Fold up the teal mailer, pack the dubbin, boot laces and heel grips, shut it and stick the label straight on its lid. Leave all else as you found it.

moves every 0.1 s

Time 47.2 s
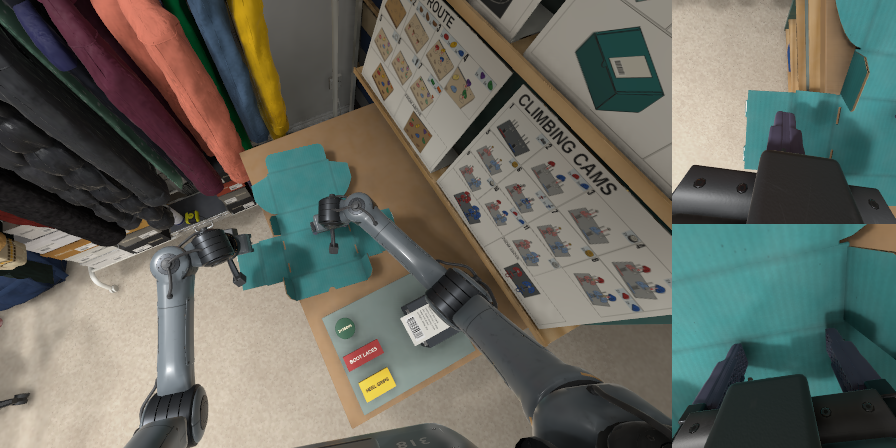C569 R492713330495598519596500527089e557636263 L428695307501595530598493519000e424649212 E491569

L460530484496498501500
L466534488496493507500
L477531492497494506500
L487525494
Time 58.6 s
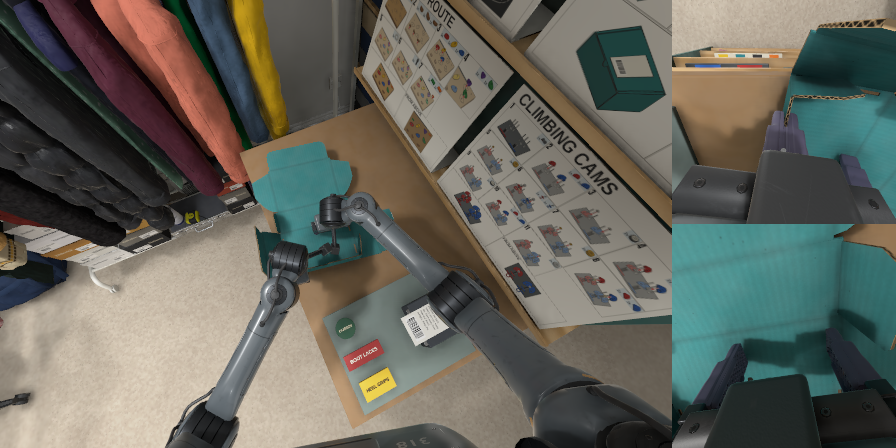C569 R493711329495598519596499527089e558637262 L471701290498600506474494596003e437651203 E491569

R511450506501508502500
R512456510497516502500
R512470510495522502504
R512481510496527501507
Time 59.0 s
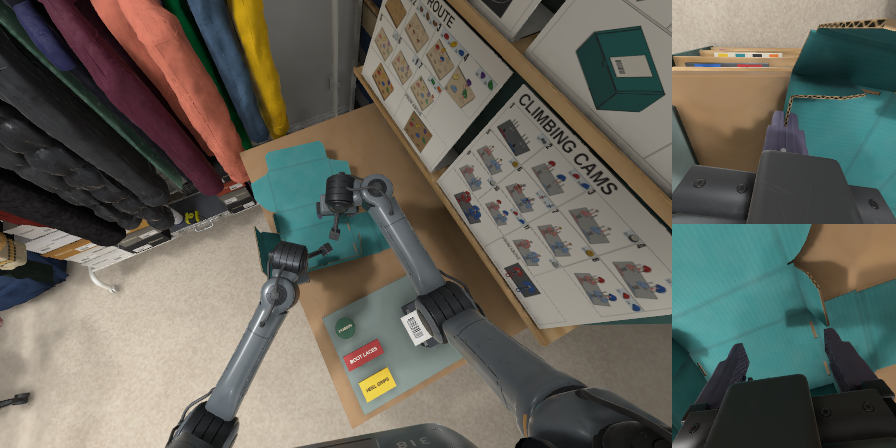C569 R499691334496598517600504501086e551640258 L471701290498600506473493596003e437651203 E491569

R512487509497529500500 L500505498
R511489509499530501508
R510492509501531501500
R510495508502532501500
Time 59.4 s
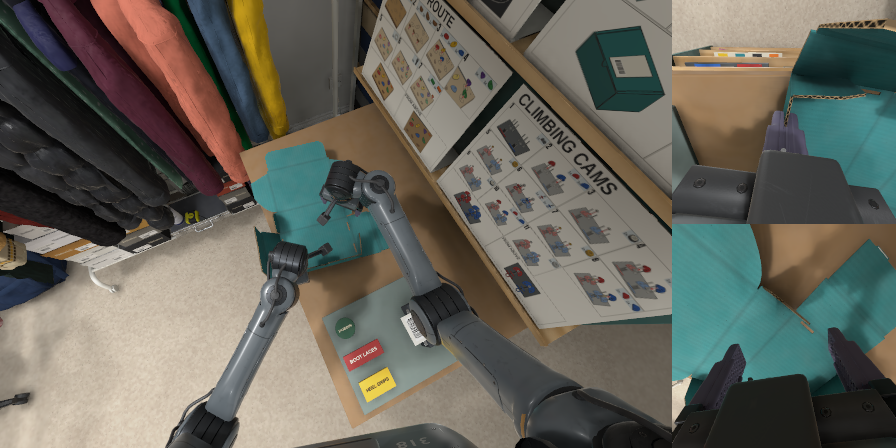C569 R503687338502599517589506456094e548640257 L471701290498600506473493596003e437651203 E491569

R510498508502533501500
R509501506501533501500
R508502506500534501500
R508503507499535501500
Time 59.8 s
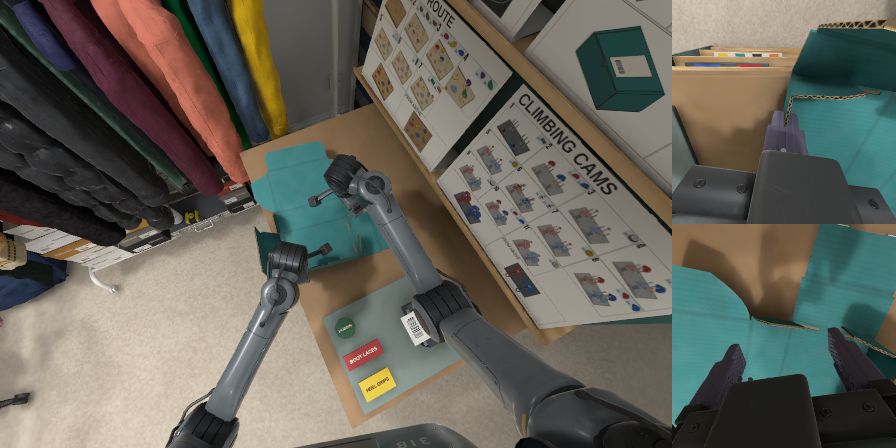C569 R506687341508599515561507421094e550639258 L471701290498600506473493596003e437651203 E491569

R508502507497535501500
R506502506496533501500
R503502503498520500500
R501501500499507500500
